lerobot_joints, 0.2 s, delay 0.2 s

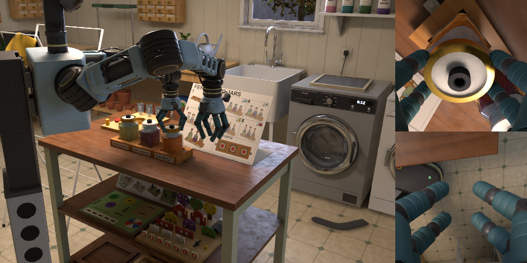R joints -48 133 43 104 -66 71 -72, 475 -253 230, 0 0 -100, 39 -92 0, 22, tips 19 -19 131, 19 19 131, -19 19 131, -19 -19 131. L joints 85 35 -94 95 -95 84 -130, 489 121 138, 0 0 -100, -98 18 0, 56, tips 19 34 131, 19 -38 131, -19 -38 131, -19 35 131. Torso joints 752. Base. Camera -111 -1317 678, 42 84 -34, 89 -45 1
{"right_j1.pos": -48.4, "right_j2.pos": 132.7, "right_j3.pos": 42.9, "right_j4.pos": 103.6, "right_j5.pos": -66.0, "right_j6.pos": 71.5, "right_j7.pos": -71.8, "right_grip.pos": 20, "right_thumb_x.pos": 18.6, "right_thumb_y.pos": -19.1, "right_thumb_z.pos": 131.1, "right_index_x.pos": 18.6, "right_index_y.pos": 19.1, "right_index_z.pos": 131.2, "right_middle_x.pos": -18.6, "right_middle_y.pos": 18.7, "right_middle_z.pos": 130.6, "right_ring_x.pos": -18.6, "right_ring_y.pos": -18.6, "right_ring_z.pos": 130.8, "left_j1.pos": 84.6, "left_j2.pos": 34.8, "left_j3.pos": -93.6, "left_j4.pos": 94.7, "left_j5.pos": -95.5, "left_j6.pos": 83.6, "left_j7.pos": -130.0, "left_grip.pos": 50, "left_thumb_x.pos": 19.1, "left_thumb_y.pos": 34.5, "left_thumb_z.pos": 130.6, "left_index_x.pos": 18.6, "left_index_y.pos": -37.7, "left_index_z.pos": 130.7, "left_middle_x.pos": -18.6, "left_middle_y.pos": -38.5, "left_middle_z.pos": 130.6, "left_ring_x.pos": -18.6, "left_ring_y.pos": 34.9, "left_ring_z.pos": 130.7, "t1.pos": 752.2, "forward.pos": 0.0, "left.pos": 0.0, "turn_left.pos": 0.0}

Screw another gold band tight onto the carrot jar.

{"right_j1.pos": -48.4, "right_j2.pos": 132.8, "right_j3.pos": 43.0, "right_j4.pos": 103.6, "right_j5.pos": -65.9, "right_j6.pos": 71.6, "right_j7.pos": -71.8, "right_grip.pos": 20, "right_thumb_x.pos": 18.6, "right_thumb_y.pos": -19.9, "right_thumb_z.pos": 130.9, "right_index_x.pos": 18.6, "right_index_y.pos": 19.4, "right_index_z.pos": 130.8, "right_middle_x.pos": -18.6, "right_middle_y.pos": 18.8, "right_middle_z.pos": 130.5, "right_ring_x.pos": -18.6, "right_ring_y.pos": -18.7, "right_ring_z.pos": 130.7, "left_j1.pos": 86.3, "left_j2.pos": 35.0, "left_j3.pos": -95.9, "left_j4.pos": 94.5, "left_j5.pos": -93.7, "left_j6.pos": 82.0, "left_j7.pos": -153.8, "left_grip.pos": 49, "left_thumb_x.pos": 19.0, "left_thumb_y.pos": 35.5, "left_thumb_z.pos": 130.6, "left_index_x.pos": 18.6, "left_index_y.pos": -38.7, "left_index_z.pos": 130.7, "left_middle_x.pos": -18.6, "left_middle_y.pos": -39.6, "left_middle_z.pos": 130.6, "left_ring_x.pos": -18.6, "left_ring_y.pos": 35.9, "left_ring_z.pos": 130.7, "t1.pos": 751.1, "forward.pos": -0.1, "left.pos": 0.2, "turn_left.pos": 0.0}
